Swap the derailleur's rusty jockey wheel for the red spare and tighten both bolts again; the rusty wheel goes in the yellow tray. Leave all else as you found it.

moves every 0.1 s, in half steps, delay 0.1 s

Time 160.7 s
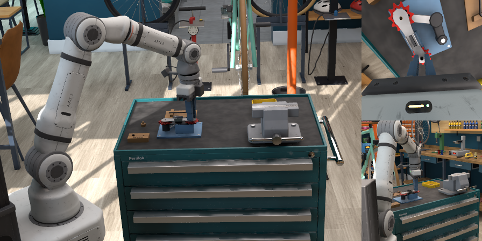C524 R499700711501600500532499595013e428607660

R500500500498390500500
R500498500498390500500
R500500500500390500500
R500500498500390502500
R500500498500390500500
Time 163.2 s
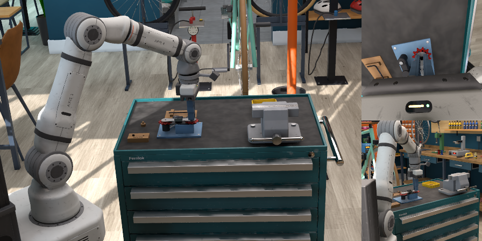C524 R499700711500600500483500401007e428607660

R500500500500606500500
R500500500500610500500
R500500500500610500500
R500500500500610500500
R500500500500610500500
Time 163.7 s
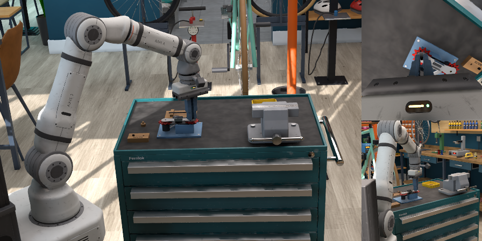C524 R499700711500600500412500452007e428607661

R500500500500610500500
R500500500500612500500
R498500500500612500500
R498500500500610500500
R498500500500610500500
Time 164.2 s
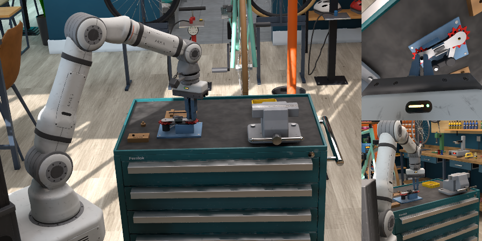C524 R499700711500600500418500557007e428607661

R498500500500610500500
R498500500502610500500
R498500500502610500500
R498500500500610500500
R498500500500610500500
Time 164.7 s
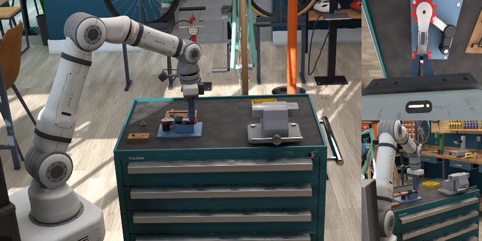C524 R499700711500600500504500600007e428607660

R498500500500610500500
R498500500500610500500
R498500500500610500500
R498500500502610500500
R498500500502610500500
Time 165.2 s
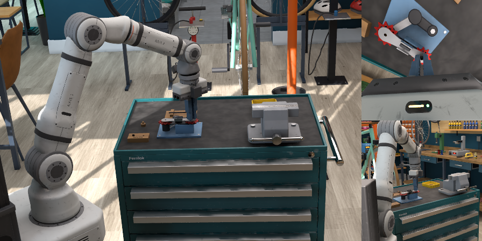C524 R499700711500600500586500550007e428607661

R498500500500612500500
R498500500500612500500
R498500500500610500500
R498500500500602500500
R498500500500566500500
